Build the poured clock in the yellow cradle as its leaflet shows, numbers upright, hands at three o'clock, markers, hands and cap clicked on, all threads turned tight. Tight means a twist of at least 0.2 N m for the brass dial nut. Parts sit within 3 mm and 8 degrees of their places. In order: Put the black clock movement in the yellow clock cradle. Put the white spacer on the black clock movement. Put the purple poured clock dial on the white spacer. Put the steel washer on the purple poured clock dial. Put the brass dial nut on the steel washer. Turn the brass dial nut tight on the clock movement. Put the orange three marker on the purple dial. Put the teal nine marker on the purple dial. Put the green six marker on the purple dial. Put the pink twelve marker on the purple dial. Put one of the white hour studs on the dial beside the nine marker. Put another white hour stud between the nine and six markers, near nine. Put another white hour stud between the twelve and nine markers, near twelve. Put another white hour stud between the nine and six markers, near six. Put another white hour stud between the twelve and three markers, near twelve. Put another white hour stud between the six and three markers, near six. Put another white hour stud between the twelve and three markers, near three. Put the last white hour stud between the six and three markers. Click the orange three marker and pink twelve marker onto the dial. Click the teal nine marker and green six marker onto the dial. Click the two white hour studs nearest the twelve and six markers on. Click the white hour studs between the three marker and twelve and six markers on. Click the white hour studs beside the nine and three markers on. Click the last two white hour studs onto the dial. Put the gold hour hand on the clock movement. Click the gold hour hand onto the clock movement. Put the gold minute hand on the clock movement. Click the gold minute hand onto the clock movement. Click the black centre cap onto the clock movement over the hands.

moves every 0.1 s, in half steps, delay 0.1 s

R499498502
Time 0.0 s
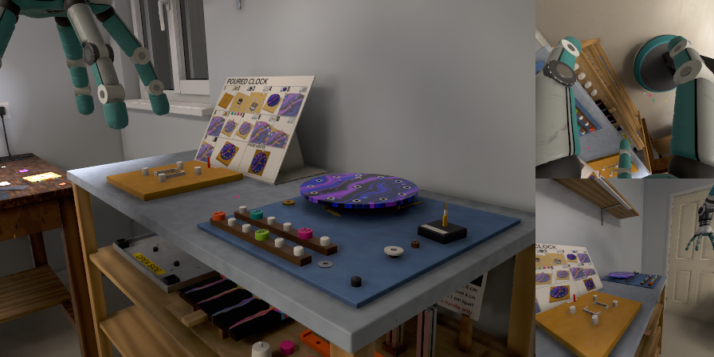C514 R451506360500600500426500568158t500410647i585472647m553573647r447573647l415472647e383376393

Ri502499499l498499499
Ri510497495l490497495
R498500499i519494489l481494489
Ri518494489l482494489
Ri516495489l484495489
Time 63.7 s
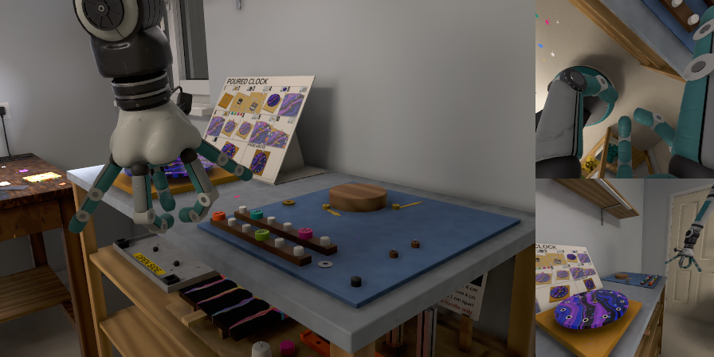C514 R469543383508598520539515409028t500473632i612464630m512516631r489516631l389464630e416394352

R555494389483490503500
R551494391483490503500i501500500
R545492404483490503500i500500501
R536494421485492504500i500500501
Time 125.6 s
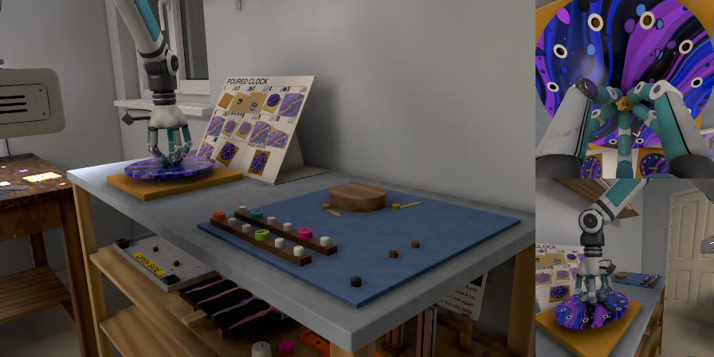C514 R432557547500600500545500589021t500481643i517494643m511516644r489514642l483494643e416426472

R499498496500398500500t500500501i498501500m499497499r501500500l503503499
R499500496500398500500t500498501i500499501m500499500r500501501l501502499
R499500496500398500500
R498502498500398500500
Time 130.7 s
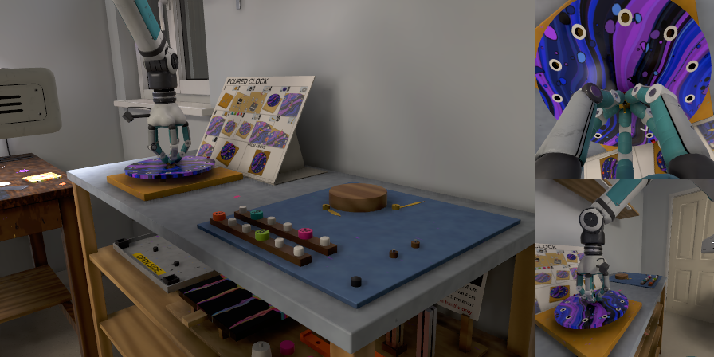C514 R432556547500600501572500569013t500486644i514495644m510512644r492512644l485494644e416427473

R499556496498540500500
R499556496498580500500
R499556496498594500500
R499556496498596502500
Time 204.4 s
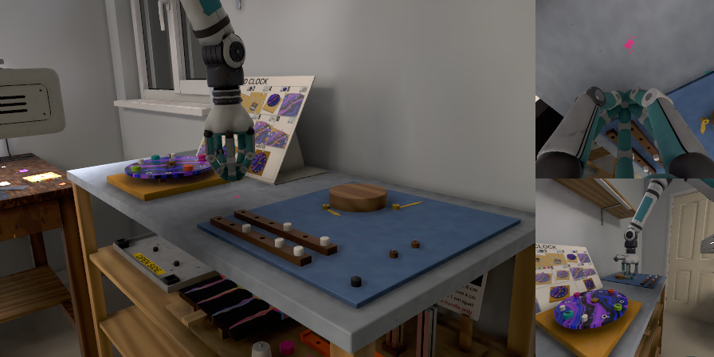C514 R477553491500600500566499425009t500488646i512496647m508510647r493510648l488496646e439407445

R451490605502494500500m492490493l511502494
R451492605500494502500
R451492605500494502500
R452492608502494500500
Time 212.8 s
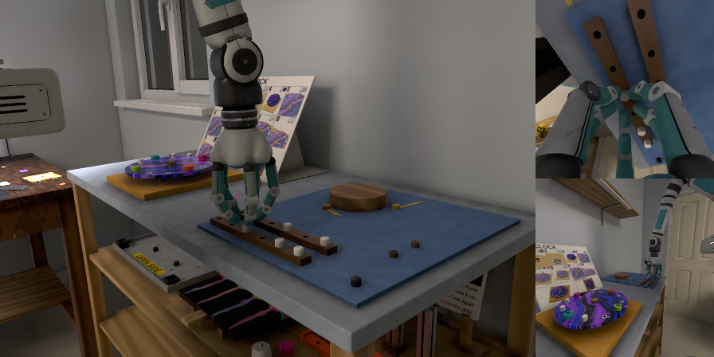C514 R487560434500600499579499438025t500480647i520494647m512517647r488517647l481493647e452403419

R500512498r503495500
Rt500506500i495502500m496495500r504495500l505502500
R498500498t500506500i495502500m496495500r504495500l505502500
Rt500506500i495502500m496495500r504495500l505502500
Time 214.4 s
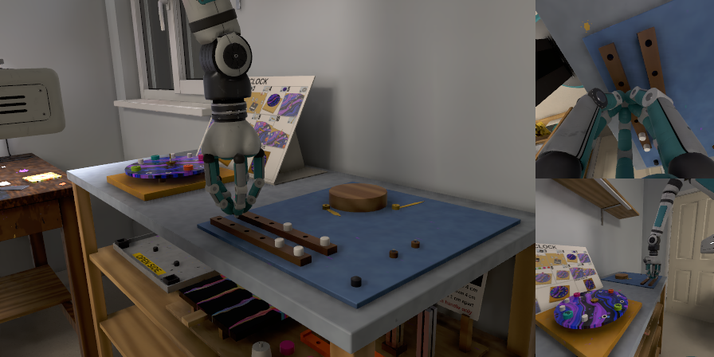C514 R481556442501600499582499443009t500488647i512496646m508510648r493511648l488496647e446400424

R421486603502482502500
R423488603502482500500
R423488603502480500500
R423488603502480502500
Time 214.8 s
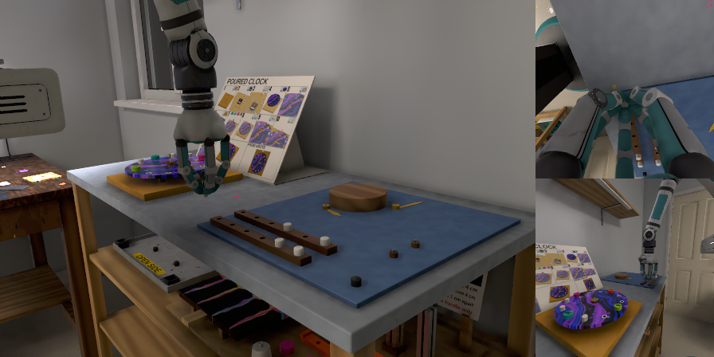C514 R465553465501600499590499456009t500488647i512496646m508510648r493511648l488496647e435398435

R423488603502482502500
R425488603502482502500
R424488605502480502500
R424488605502480502500
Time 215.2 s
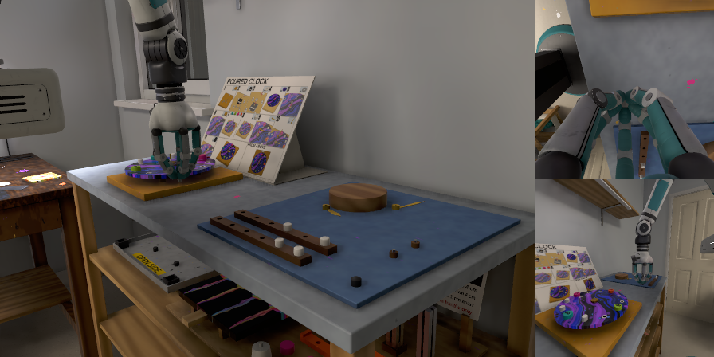C514 R447551489501600499595499469009t500488647i512496646m508510648r493511648l488496647e424399445

R423488603502480502500
R423486603502480500500
R425486603502482500500
R425490601502482502500t500511494m490488491r508486491l513504492
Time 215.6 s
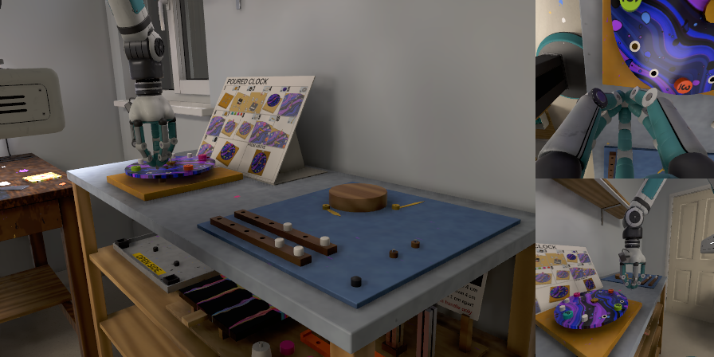C514 R430548513501600499599499484009t500488647i512496646m508510648r493511648l488496647e414403454

R425492601502480502500
R430498594502482500500
R441508580502486500500
R459516554502490502500
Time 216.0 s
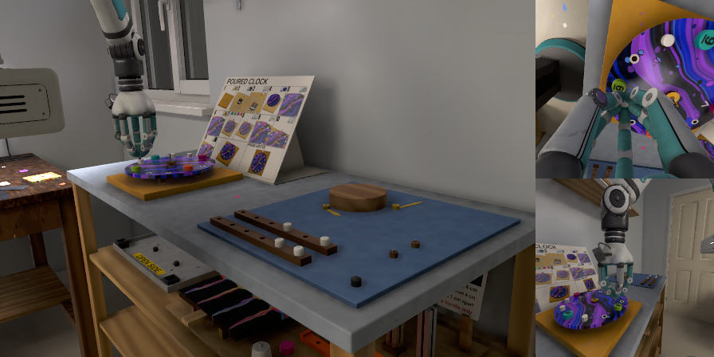C514 R414547536501600499600499498009t500488647i512496646m507510648r492510648l488496647e406412464

R479520527502494502500
R493516507
R498506500
hold
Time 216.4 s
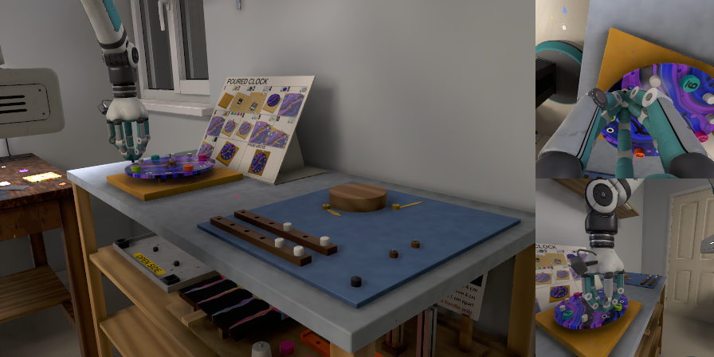C514 R408551544500600500600500504009t500488647i512496646m507510648r492510648l488496647e403418469

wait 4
R501498496
hold
hold
hold
R499500496500500498500
R499504496
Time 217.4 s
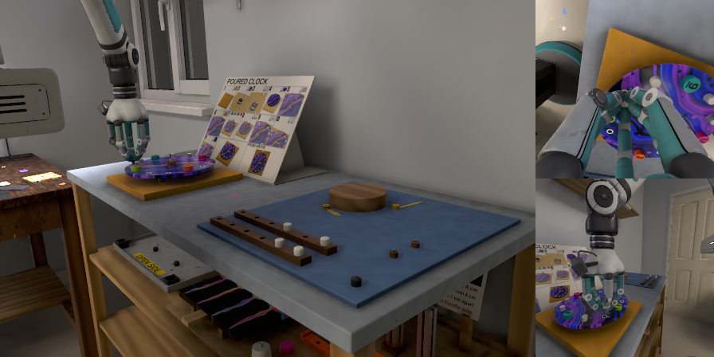C514 R408551544500600500600500504009t500488647i512496646m507510648r492510648l488496647e403418469

R499508496
R500510498
R500510498
R501510496
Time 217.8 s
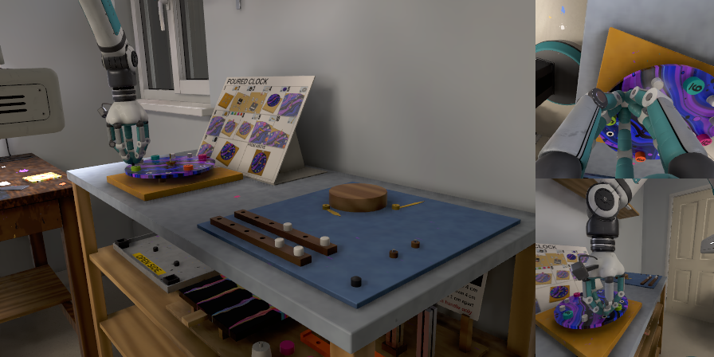C514 R408553544500600500600500504009t500488647i512496646m507510648r492510648l488496647e403420470

R499506496
R498504498
hold
hold
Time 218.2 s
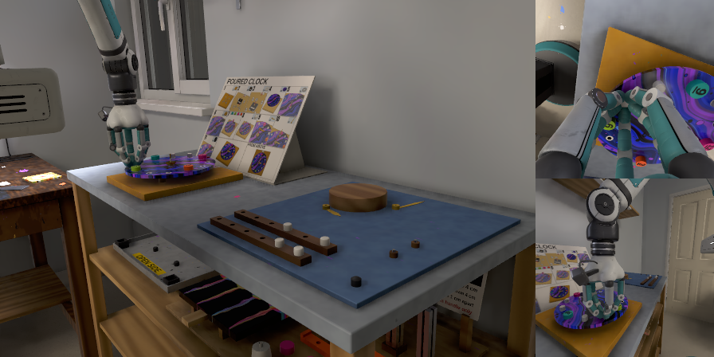C514 R408556544500600500600500504009t500488647i512496646m507510648r492510648l488496647e403421471

Rt500508496i492503495m492491494r507490494l511503494
R501500496t500503498i497501498m497497498r502496498l504501498
Rt500499500i501500500m500501500r499500500l499500500
Rr499500500
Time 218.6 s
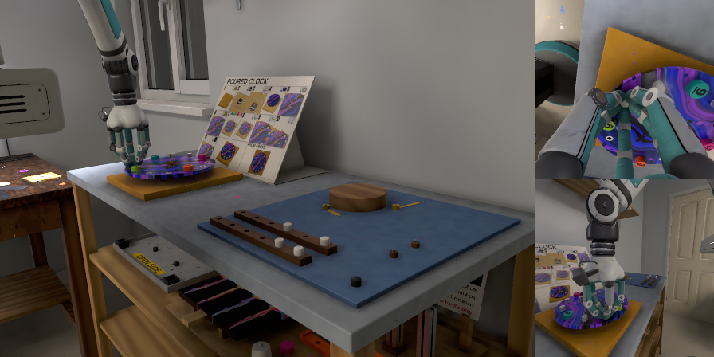C514 R408555544501600500600499504010t500487648i512496647m508511648r492511648l488496647e403421471

R500498498t500499500m500501500r499501500l499500500
Ri501500500m501501500
R501496496t500497499i503499499m502502499r498503499l497499499
R499492496t500499499i501499499m501501499r499501499l499500499
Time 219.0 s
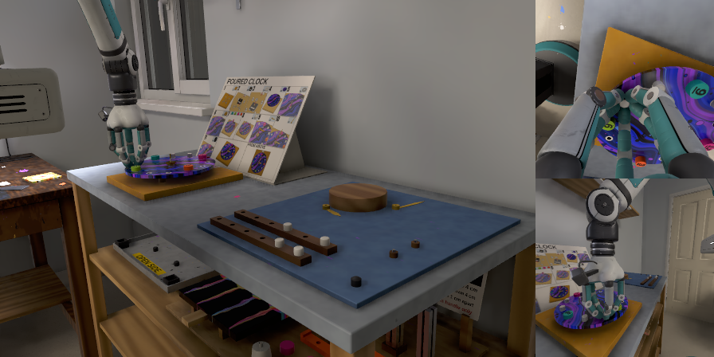C514 R408555544500600500600500504013t500486648i514496647m509512648r491512648l486495647e403421471

R498484498t500496500i504499500m502503500r498503500l496499500
R503476494t500494500i506498501m503505500r497504500l494498500
R520472475500502500500t500495500i505498501m503504500l496498500
R540470452500506500500i502499500r499502499
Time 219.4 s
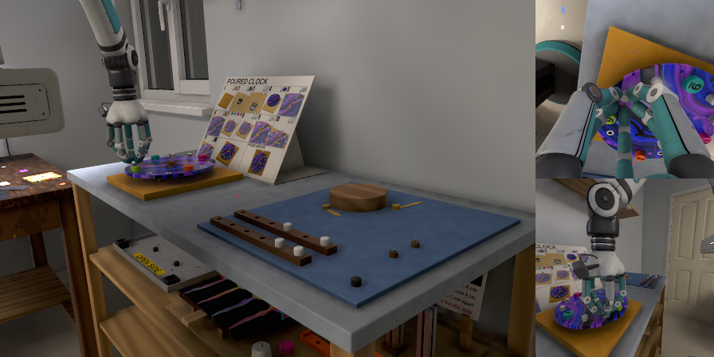C514 R409552543501600500600499503022t500480647i518494647m511515647r488515647l482494647e403419470

R560478429500508500500
R575492411500510500500
R582500404500510500500
R585502402500510500500
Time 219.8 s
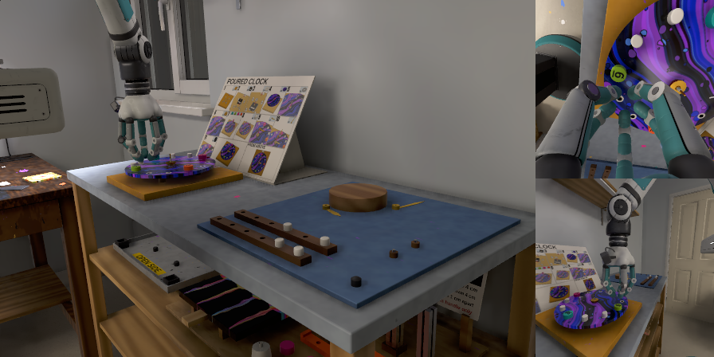C514 R423549526500600500600500497026t500479647i519494646m512517647r488516646l481493647e409410461

R583502402498510500500
R582502404498510500500
R582502404500510498500m500499499
R583504402500510498500
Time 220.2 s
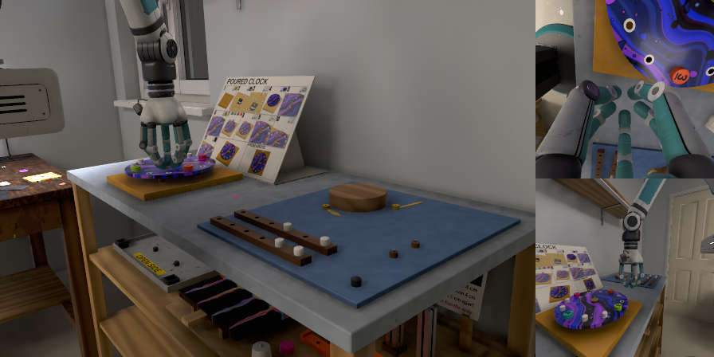C514 R442550505500600500599500489026t500479647i519494646m512517647r488516646l481493647e419403452

R583504402498510500500
R582502404498510500500
R582502404498510498500
R582504404498512498500
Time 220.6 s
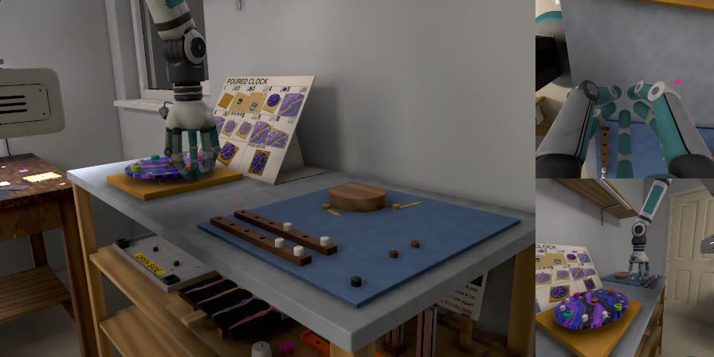C514 R461551484500600500598500481025t500479647i519494646m512516646r488516646l481493647e430400443

R584504404500512500500
R585504402500510500500
R583504402498510498500
R582502404498510498500
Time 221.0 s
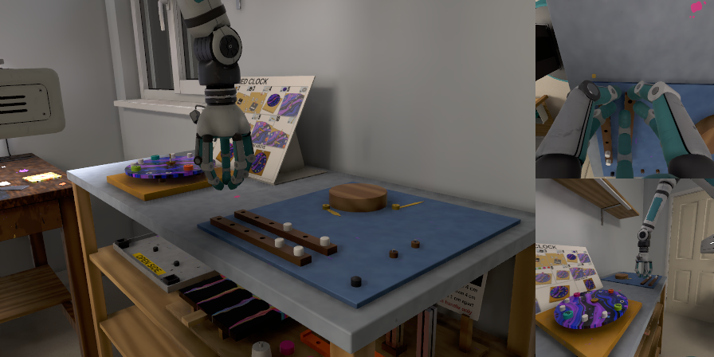C514 R479552462499600501596501473025t500479647i519494646m512516646r488516646l481493647e440400433

R584502404498510500500
R582504406498510500500
R572504418498508498500
R560502433498506498500
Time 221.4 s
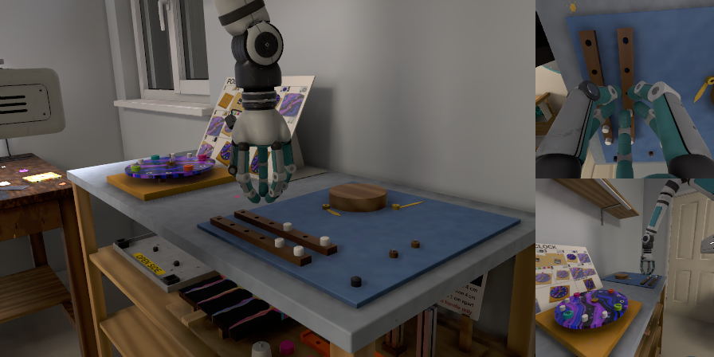C514 R497553442499600500594501466025t500479647i519494646m512516646r488516646l481493647e450402422

R542500452498504500500
R525500472500504500500
R510498487
R503498496
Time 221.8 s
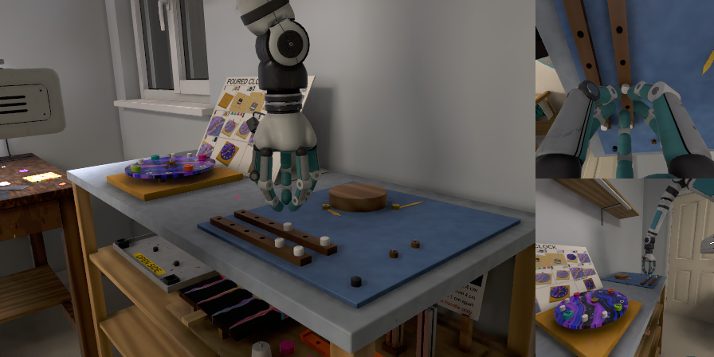C514 R505554433499600501593501462025t500479647i519494646m512516646r488516646l481493647e455404416

hold
hold
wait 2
R498498500
hold
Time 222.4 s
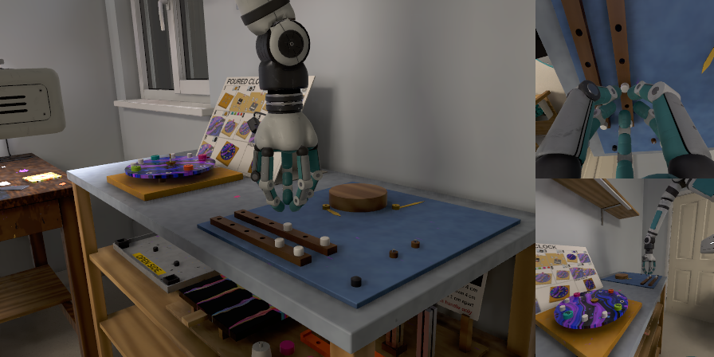C514 R506553433500600500593500462025t500479647i519494646m512516646r488516646l481493647e455404416

hold
hold
R498508500500506500500
R498518502498512500500
R498524502498514500500
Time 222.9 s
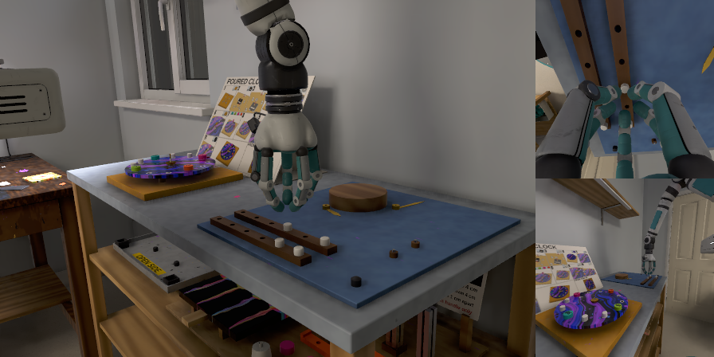C514 R505554433500600500592500461025t500479647i519494646m512516646r488516646l481493647e456404416

R496526499500512498500
R498524498
R498522498500502500500t500502500i499500500m499500500r501499500l502501500
R498516500t500506500i496501500m497497500r503496500l505502500
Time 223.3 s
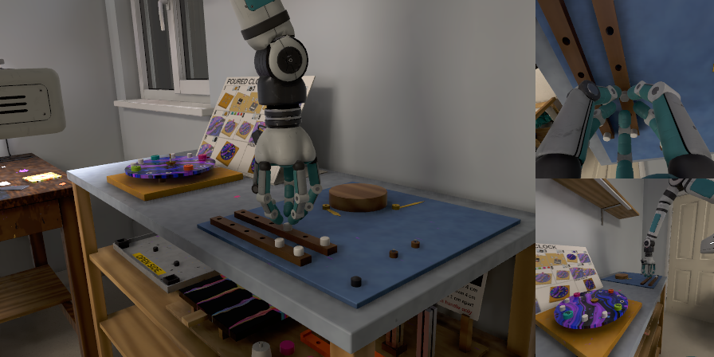C514 R505560433501600500588499453025t500479647i519494646m512516646r488516646l481493647e459408418

R498512500
Rt500506500i496502500m497497500r503496500l505502500
Rt500506500i495502500m497496500r503496500l505502500
R498498498t500506500i495502500r503496500l505502500
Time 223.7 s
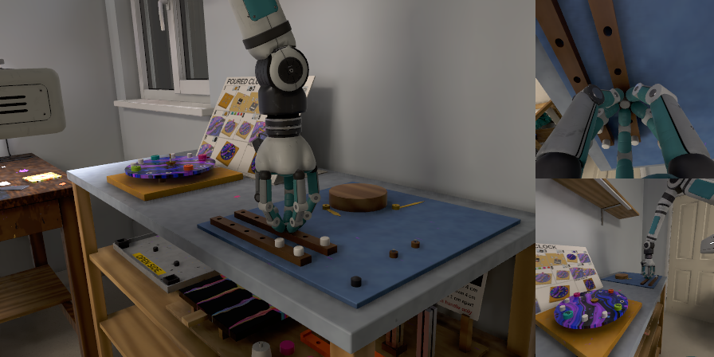C514 R505563433500600499588500453016t500485647i516495647m510514646r491513647l485495647e461410418

Ri495502500m497496500r502497500l506502500
Rt500503498i498501499m499498499r502497498l503501498
Rt500506496i494502496m496494496r505493495l507502495
R500498498t500509494i489503493m493490493r507490492l511503492
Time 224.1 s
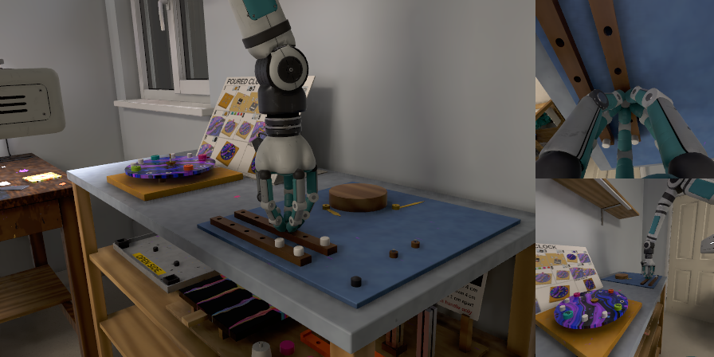C514 R505563433500600499588499453011t500488648i513496648m508512648r492512648l488496648e461410418

R500488498t500511494i487504492m492489492r508488492l513504492
R495476503
R486470526t500510495r508489493
R475470555i488503493m493490493
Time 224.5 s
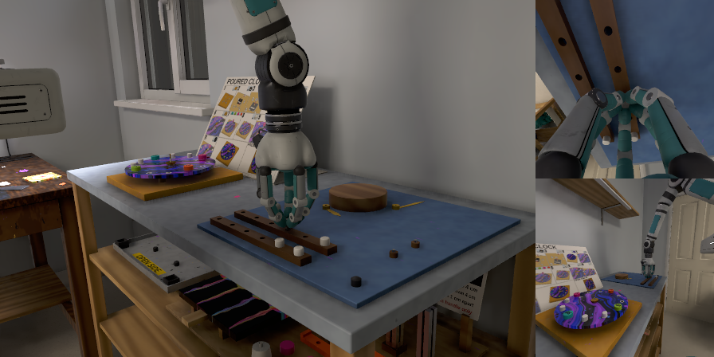C514 R505560434500600499588499453009t500489647i512496646m508511646r492511647l489496647e459408418

R464474583
R457482602
R454488610
R452490610
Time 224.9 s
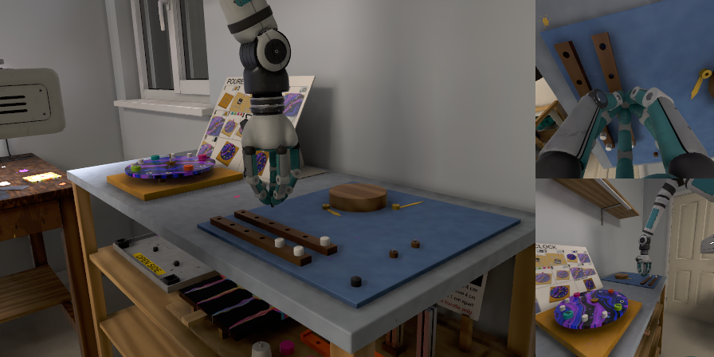C514 R498555451501600499588499453009t500489647i512496646m508511646r492511647l489496647e452405426

R452492608
R452492608
R452492610
R452490610
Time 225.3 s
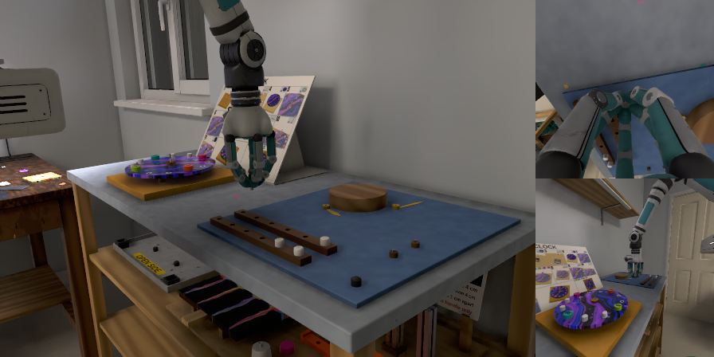C514 R487554476501600499588499453009t500489647i512496646m508511646r492511647l489496647e445406438

R454492608
R454490608
R452490608
R454490608
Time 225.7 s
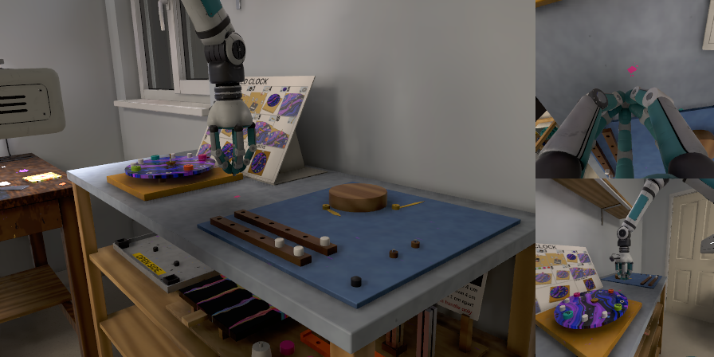C514 R478552498501600499588499453009t500489647i512496646m508511646r492511647l489496647e438410450

R454492608
R454492608
R454492606
R455492604
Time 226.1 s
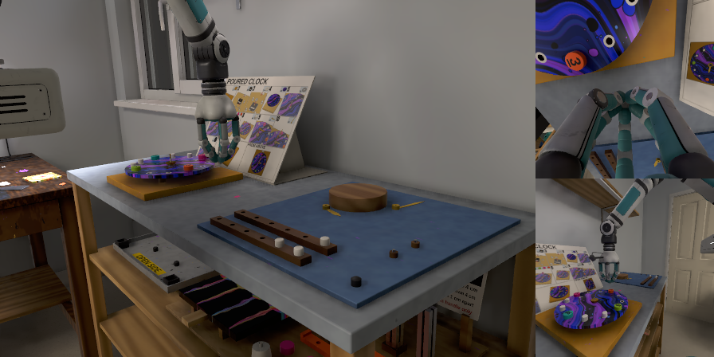C514 R466550526500600499588499453009t500489647i512496646m508511646r492511647l489496647e432418461

R459496591
R468500574
R480504547
R488508522
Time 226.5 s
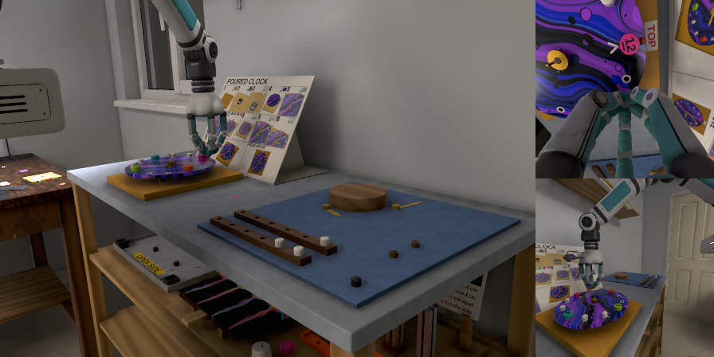C514 R458550547500600499588499453009t500489647i512496646m508511646r492511647l489496647e427428470

R495506505
R498500500504500501500
hold
Rt500510494l511504493
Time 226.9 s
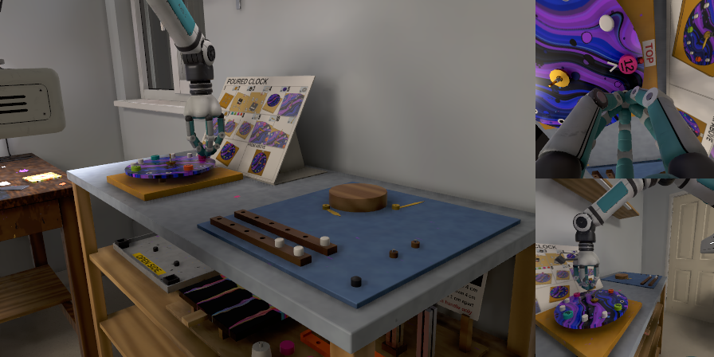C514 R456552551500600500588500453009t500489647i512496646m508511646r492511647l489496647e427431472

hold
hold
hold
R503496496
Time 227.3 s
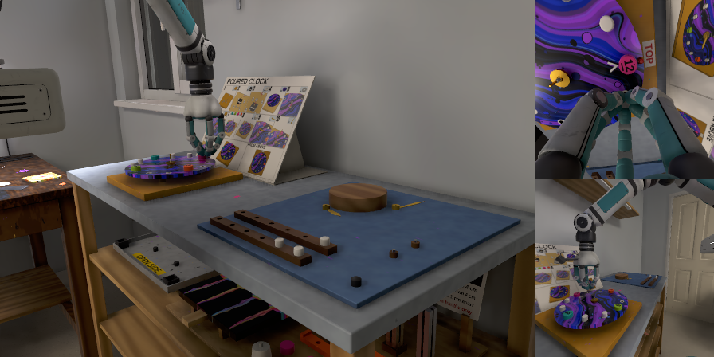C514 R456552551500600500588500453009t500489647i512496646m508511646r492511647l489497646e427430472

hold
hold
hold
R498502498498500500500
R498506498
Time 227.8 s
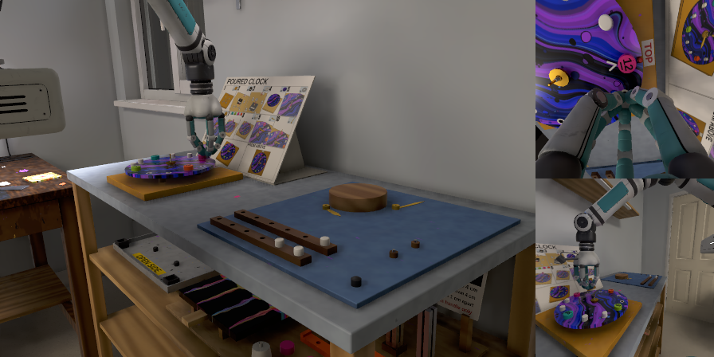C514 R456551551500600500588500453009t500489647i512496646m508511646r492511647l489497646e427430471

R499508496
R501510496
R501510496
R500508498
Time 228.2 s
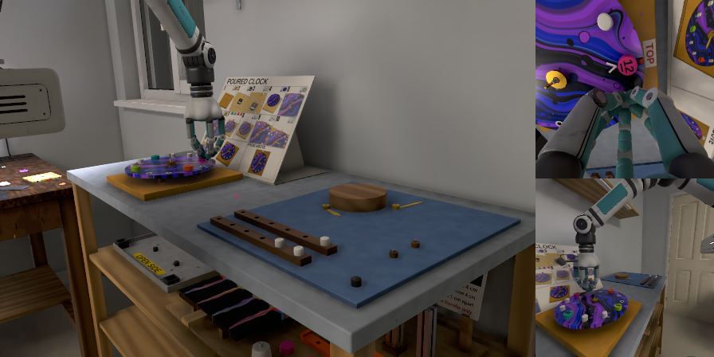C514 R456554551500600499588500453009t500489647i512496646m508511646r492511647l489497646e427432472

R498506498
R498504498
hold
hold
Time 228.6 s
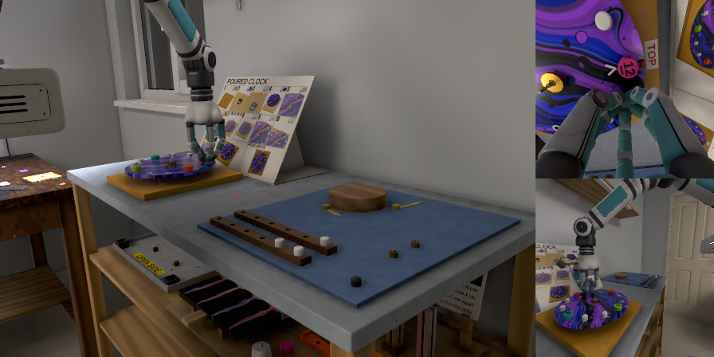C514 R456556551500600499588500453009t500489647i512496646m508511646r492511647l489497646e427433473

R501498496t500507496i491503495m494492495r506491495l508503496
R501500496t500502498i497501498m498497498r502497498l503501498
Rt500499500i501500500m500501500r500501500l499500500
R498498498r500501500
Ri501500500m501501500r500501500
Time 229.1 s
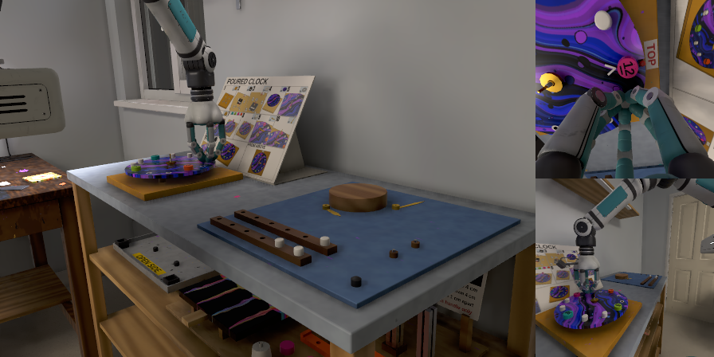C514 R456556551500600499588500453012t500487647i513496647m508512647r492512647l487496647e427433473

R500496498t500499500r499501500l499500500
R501494496t500497500i503499500m502502500r498502500l497499500
R501492496t500498499i501499499m501501499r499501499l499499499
R500484498t500495500i504498500m502503500r498503500l496499500
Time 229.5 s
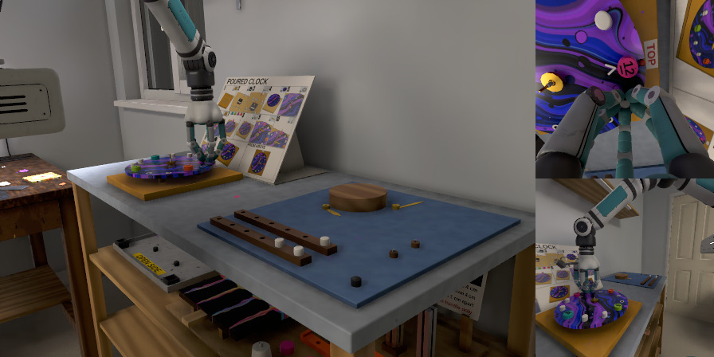C514 R456555550500600499588500453016t500485647i515496647m510514647r490513647l486496647e427433473

R501478494t500494500i505498500m503504500r497504500l495498500
R507472471500494500500i504499500r498503500
R517470442500490500500t500498500i502499500m501501500
R530476414500486500500
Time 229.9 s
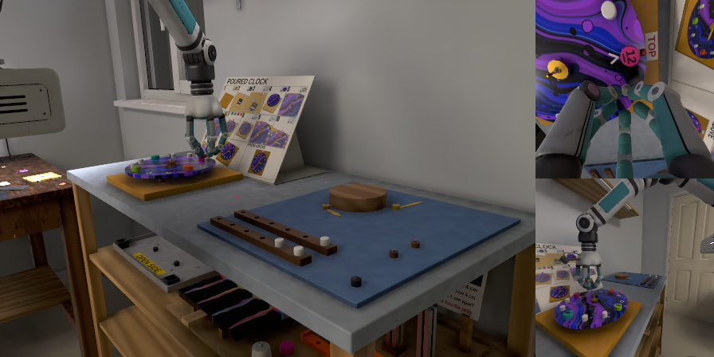C514 R458551547500600500590500456025t500479647i519494646m512517646r488517647l481494646e427429471

R536490392500482500500
R537500382500480500500
R537502382500480500500
R539502383498480500500
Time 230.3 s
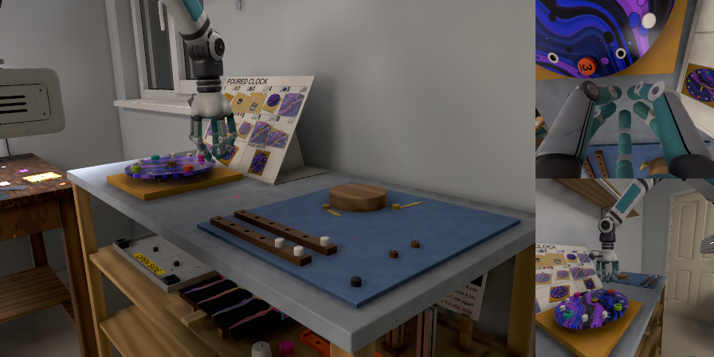C514 R466549523500600500595500469025t500480647i519493646m512517646r488517647l480494647e431416460

R539502383498482500500
R537502382500482500500
R537502382500480500500
R539504383498480500500
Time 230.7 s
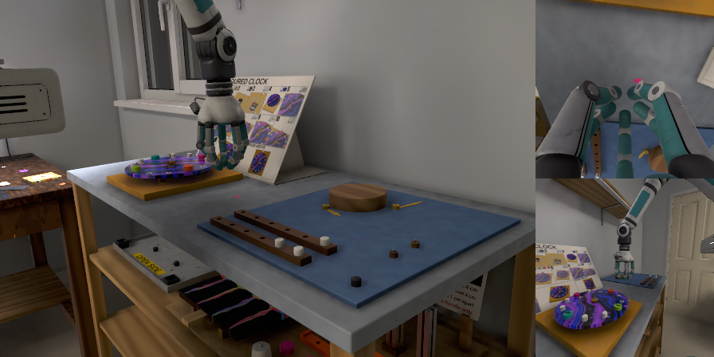C514 R474550497500600501599500483025t500480647i519493646m512517646r488517647l480494647e436407448

R539504383498480500500
R539504383498480500500
R537502382500480500500
R537502382500480500500
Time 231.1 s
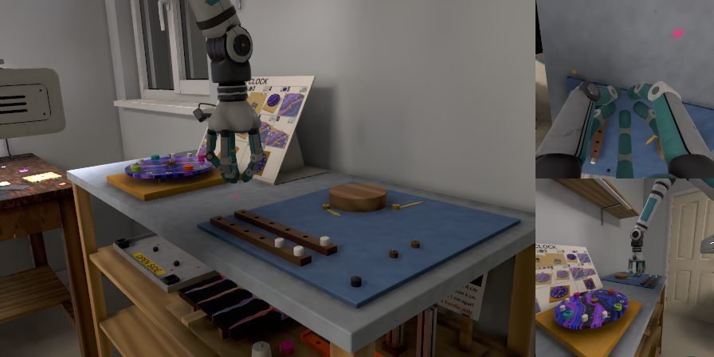C514 R483551471500600500600500499025t500480647i519493646m512517646r488517647l480494647e442403437

R539504383498482500500
R539504383498482500500
R539504383498480500500
R539504383498480498500
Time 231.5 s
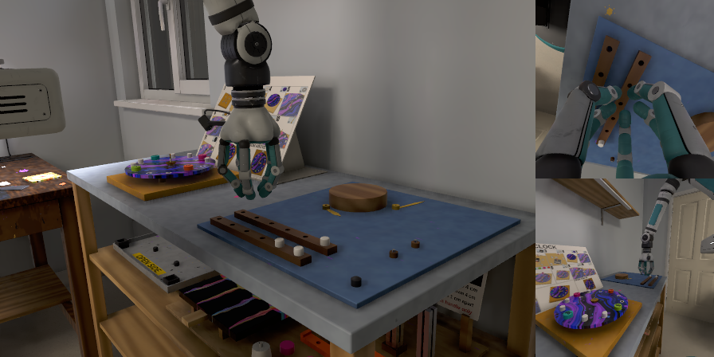C514 R492552445500600501599500514025t500480647i519493646m512517646r488517647l480494647e447401424

R537504386498480498500
R532502400498482500500
R528502417498486500500
R519500442498490500500
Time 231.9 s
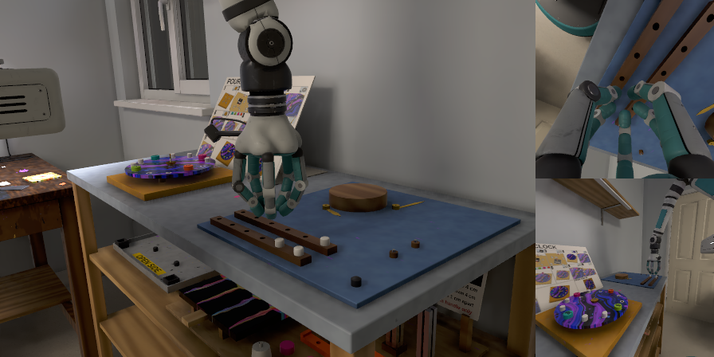C514 R500553422500600501596500527025t500480647i519493646m512517646r488517647l480494647e453401411

R512500465
R505500485
hold
hold
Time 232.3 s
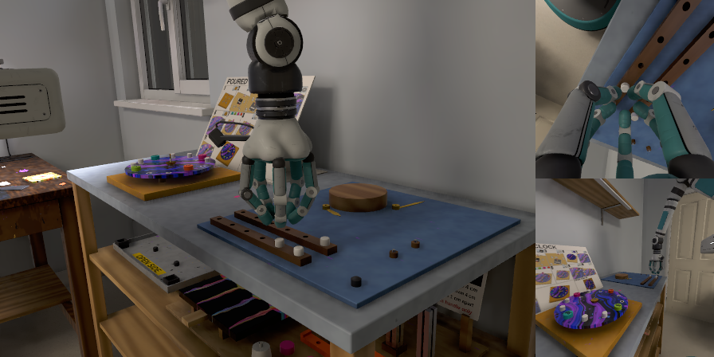C514 R502554415500600500595500531025t500480647i519493646m512517646r488517647l480494647e454401407

hold
hold
R498498500
R498498500500498500500
R498500500
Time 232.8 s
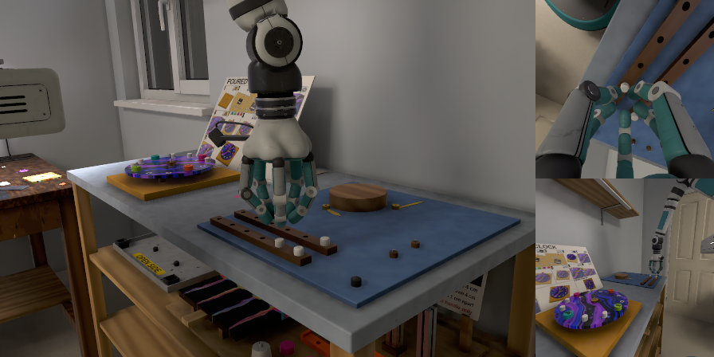C514 R502554416500600500595500531025t500480647i519493646m512517646r488517647l480494647e454401407

R498500500
hold
hold
R498506500
R496516499
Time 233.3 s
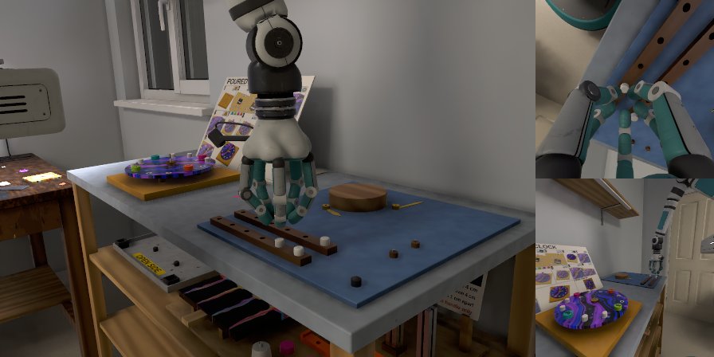C514 R502554416500600500595500531025t500480647i519493646m512517646r488517647l480494647e454401407

R496522499502500498500
R496524499
R496524497
R498520498t500502500i499501501r501498500l502501500
